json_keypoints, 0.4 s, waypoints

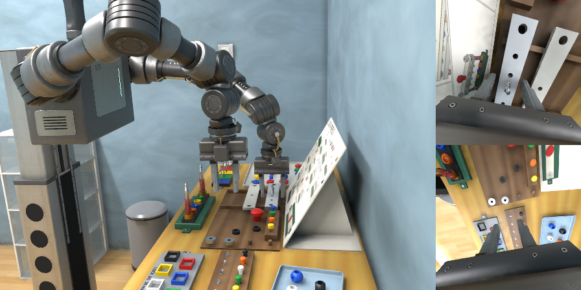R 523 -252 171, 0 0 -100, 100 0 0, 37. L 616 95 27, 0 0 -100, -100 1 0, 54. Base. Camera 687 -1191 502, -18 96 -23, 98 17 -6
{"right": {"points": [522.5, -251.9, 290.9, 494.3, -251.5, 170.8, 551.5, -251.6, 171.0]}, "left": {"points": [616.2, 94.8, 146.5, 579.6, 95.6, 26.5, 653.2, 94.8, 26.6]}, "base": [0.0, 0.0, 0.000]}

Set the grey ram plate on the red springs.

{"right": {"points": [522.6, -251.7, 291.0, 494.5, -251.3, 170.9, 551.7, -251.4, 171.1]}, "left": {"points": [616.2, 95.0, 146.5, 606.6, 95.7, 26.5, 626.6, 95.5, 26.6]}}
